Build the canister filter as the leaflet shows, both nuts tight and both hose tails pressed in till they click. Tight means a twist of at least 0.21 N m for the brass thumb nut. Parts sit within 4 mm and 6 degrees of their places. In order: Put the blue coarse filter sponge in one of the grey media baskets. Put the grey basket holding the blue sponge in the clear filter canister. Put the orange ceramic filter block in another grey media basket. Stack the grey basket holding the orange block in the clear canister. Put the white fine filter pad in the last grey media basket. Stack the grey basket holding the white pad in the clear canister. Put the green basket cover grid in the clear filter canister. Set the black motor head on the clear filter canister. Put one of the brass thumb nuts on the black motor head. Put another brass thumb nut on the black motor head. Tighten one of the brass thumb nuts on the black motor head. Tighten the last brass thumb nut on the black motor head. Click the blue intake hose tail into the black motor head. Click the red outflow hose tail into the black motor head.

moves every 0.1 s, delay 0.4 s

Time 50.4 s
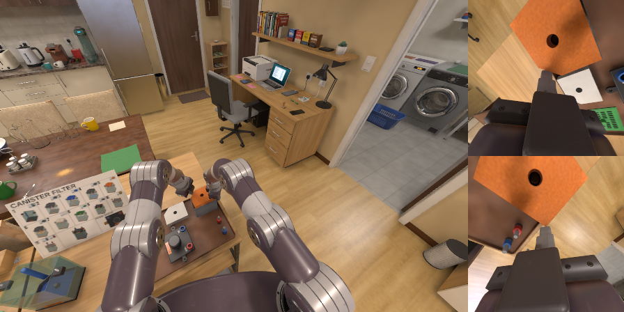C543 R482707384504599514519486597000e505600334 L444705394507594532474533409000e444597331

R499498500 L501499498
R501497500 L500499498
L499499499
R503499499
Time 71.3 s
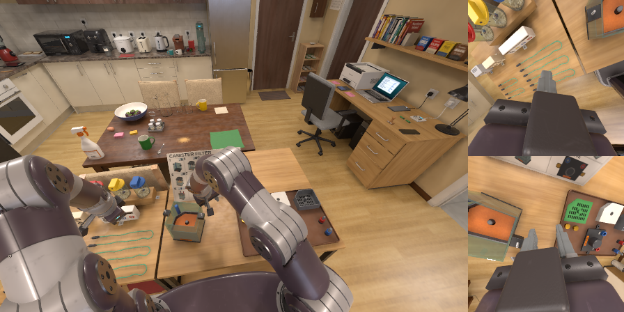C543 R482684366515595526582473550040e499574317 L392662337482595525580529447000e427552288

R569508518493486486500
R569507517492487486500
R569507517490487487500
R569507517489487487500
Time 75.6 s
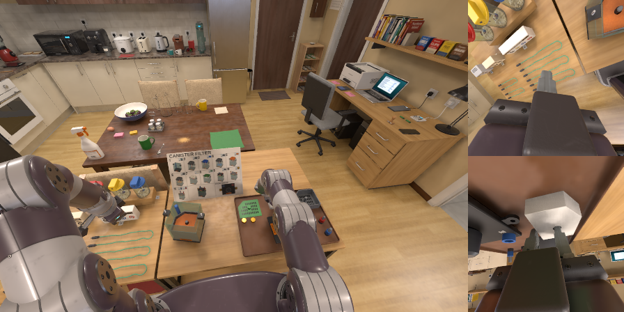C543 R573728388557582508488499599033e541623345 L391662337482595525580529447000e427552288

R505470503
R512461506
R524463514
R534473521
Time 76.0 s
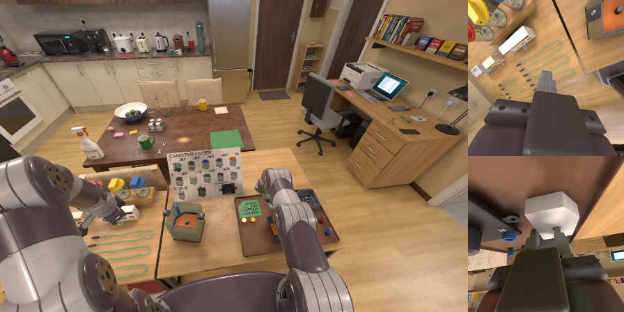C543 R573726388557582508488499599032e541622345 L391661337482595525580529447000e427552287

R542485525
R543494527
R538499523
R530501518
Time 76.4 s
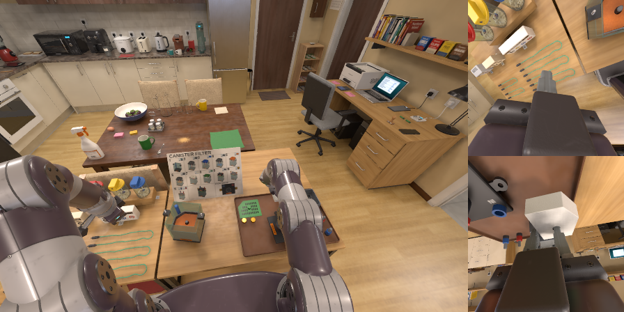C543 R582711394557582508488499599031e547610346 L391661337482595525580529447000e427552288

R519502512
R510503507
R504502503
R501501500
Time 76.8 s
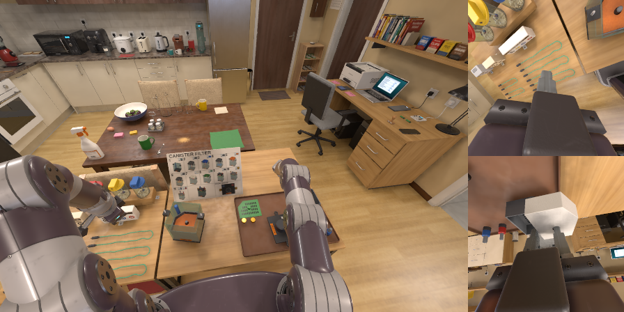C543 R597710404557582507488500599031e556620345 L391661337482595525580529447000e427552287

hold
hold
hold
hold
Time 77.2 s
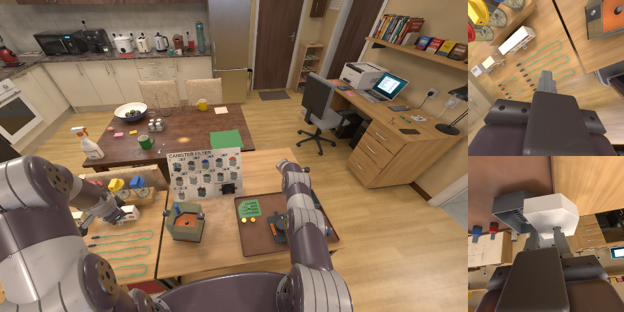C543 R601711406557582507488499599032e557625345 L391661337482595525580529447000e427552287

hold
hold
R499498499
hold
hold
R500499498
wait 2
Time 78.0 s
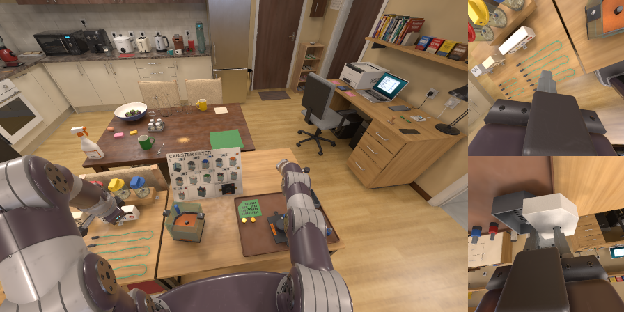C543 R600711406557582508488499599032e557625345 L391661337482595525580529447000e427552287

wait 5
R504499494500501500500
R509500487500502500500
R517500477500503501500
R522501469501504502500
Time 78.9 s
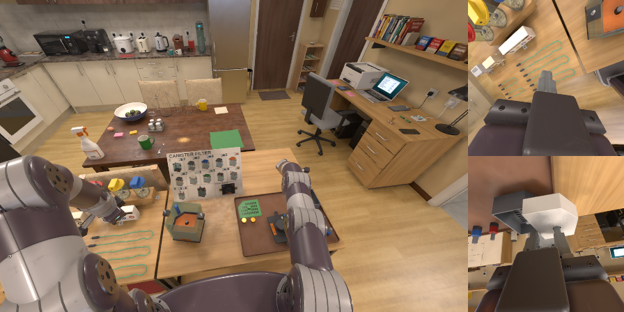C543 R600711406557582508488499599032e557625345 L391661337482595525580529447000e427552287

R523501468501505502500
R519502472500504501500
R513504481
R507505490500501500500
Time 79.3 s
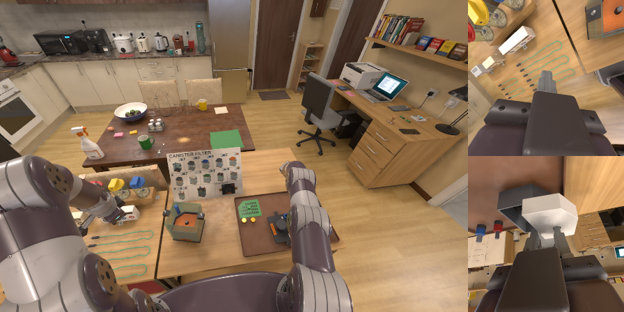C543 R605712399557582506491499600032e560620344 L391662337482595525580529447000e427552287

R503502495
hold
hold
R499499499
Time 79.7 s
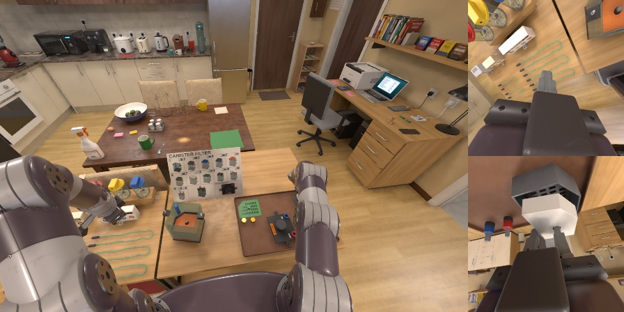C543 R612714390556583504495498600032e566613343 L391661337482595525580529447000e427552288

hold
hold
hold
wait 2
R500502499
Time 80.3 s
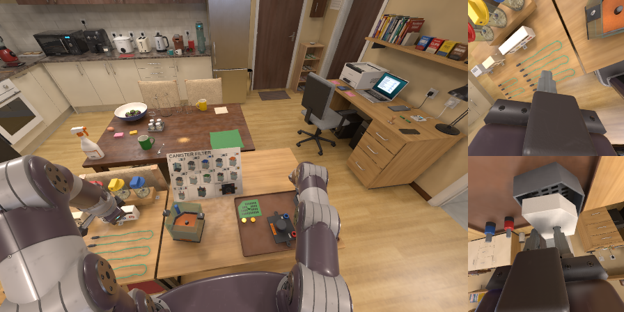C543 R612714389556583504496498600032e567614343 L391661337482595525580529447000e427552287

R500506499
R500509499
R500510499
R500510499499500500500
R500512498
R500512498
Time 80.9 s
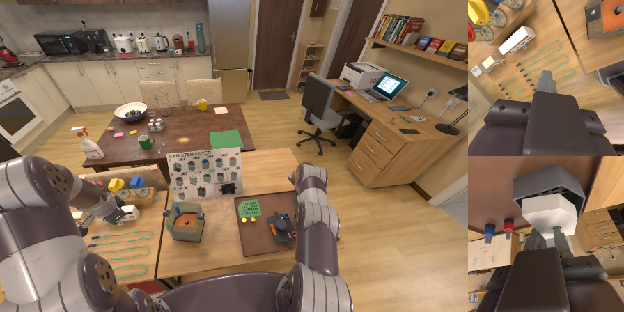C543 R613716389556583504496498600032e567616343 L391661337482595525580529447000e427552287

R500512498
hold
hold
R499503498
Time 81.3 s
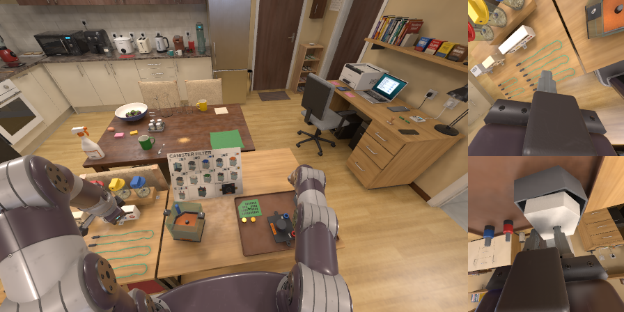C543 R613717391557582504496497600032e567619344 L392662338482595525580529447000e427553289

R499492496
R494481493500499499500
R487476489501498499500
R486482488501497499500
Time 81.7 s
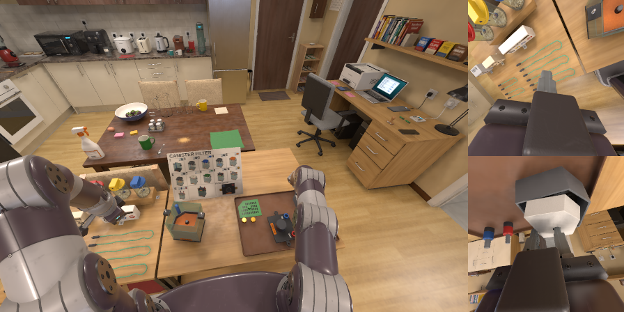C543 R612718389556583503496499600032e567619343 L391662337482595525580529447000e427552288

R490491491501498499500
R495497495
hold
hold
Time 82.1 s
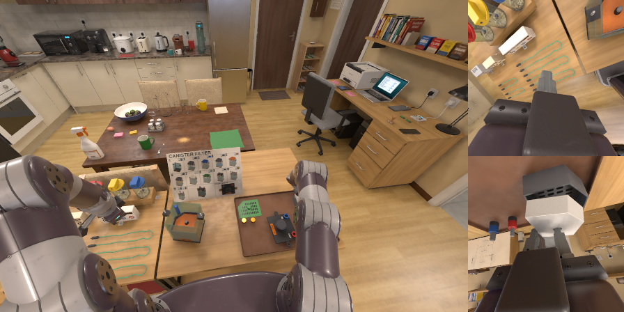C543 R608711386557582506493498600033e564608343 L391661337482595525580529447000e427552288

R500499499
hold
hold
hold
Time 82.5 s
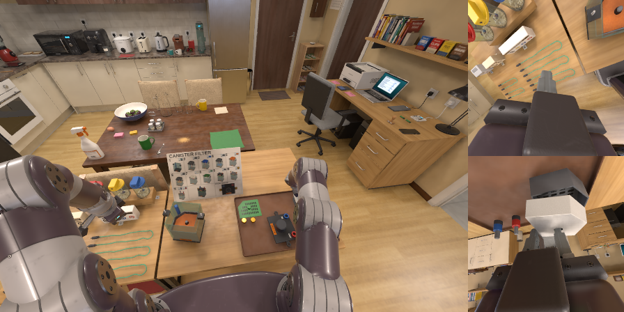C543 R607711385557582506492497600033e563606343 L391661337482595525580529447000e427552287

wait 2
R504499502500499499500
R508500507500498499500
R512503511500498498500
R514504513500498498500
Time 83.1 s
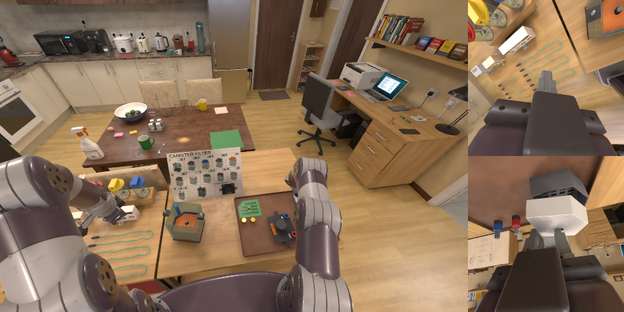C543 R607711385557582506492497600034e563606343 L391661337482595525580529447000e427552287

R511505510
R506505505501499499500
R502503501
hold
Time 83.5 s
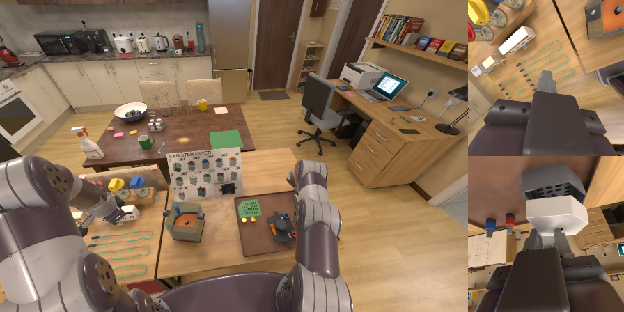C543 R612712389559581507490498599034e565611343 L391661337482595525580529447000e427552287

hold
hold
hold
hold
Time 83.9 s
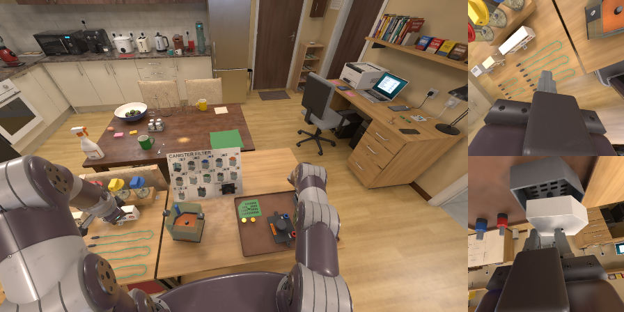C543 R613714391559580509489498599034e566614343 L391661337482595525580529447000e427552287

hold
R500502499
R499506499500501500500
R499509499
R499512498
R501509499
R501505499
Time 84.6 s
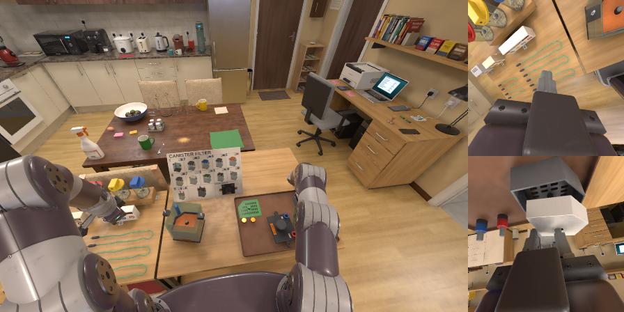C543 R613714391560580508490498599034e566616343 L391661337482595525580529447000e427552288

R500506498
R500507498
hold
hold
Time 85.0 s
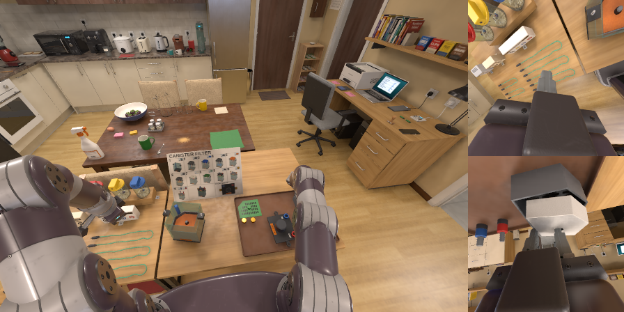C543 R613717392560580508490497599034e566619343 L391661337482595525580529447000e427552288

R501500498
R499492497
R493483493
R486476490
R485481489500499499500
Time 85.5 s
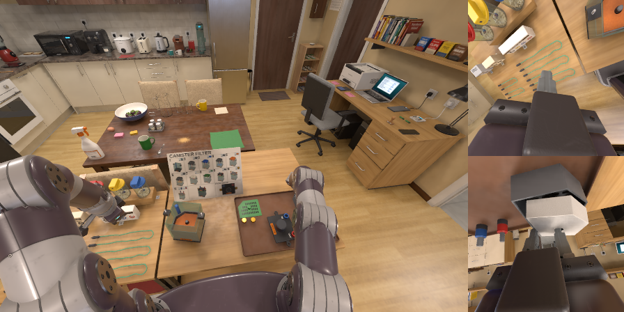C543 R613717392560579509490497599034e566619344 L391662338482595525580529447000e427552289

R488490492
R493497496500500500500
hold
R500499499
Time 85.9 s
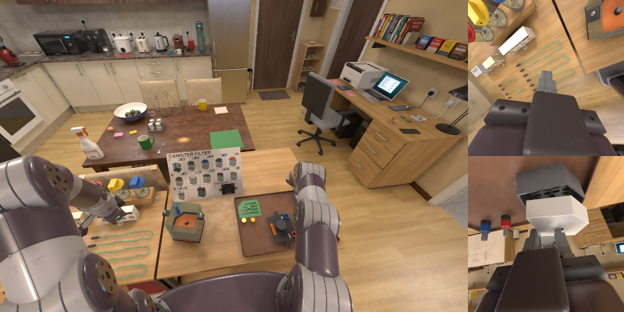C543 R609711388560580509489497599034e563608343 L391661337482595525580529447000e427552287

hold
hold
hold
hold
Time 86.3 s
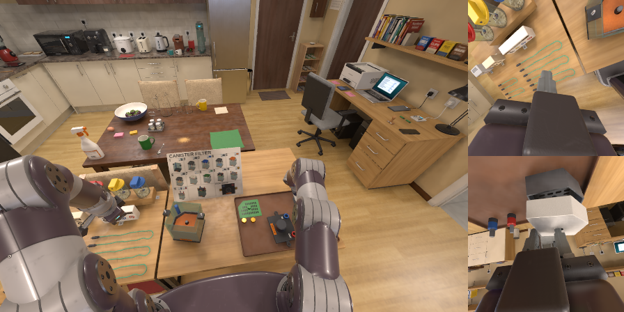C543 R607710387560580509489497599034e562607343 L391661337482595525580529447000e427552287

hold
hold
hold
hold
